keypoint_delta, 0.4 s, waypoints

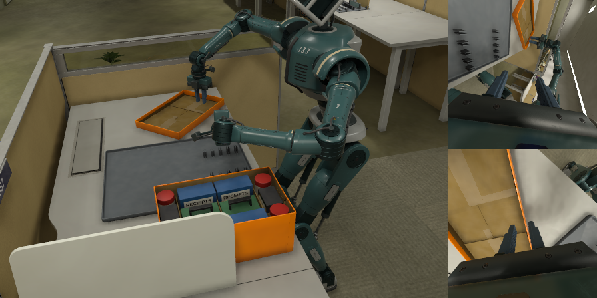R -144 836 1777, 0 100 1, 86 0 -52, 26. L -37 668 1221, -5 38 92, -1 -92 38, 58. Base. Camera 949, -2 53 85, 100 4 0

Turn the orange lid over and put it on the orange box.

R501499499498500501498501502 L499501502500483502499494506 B500500500
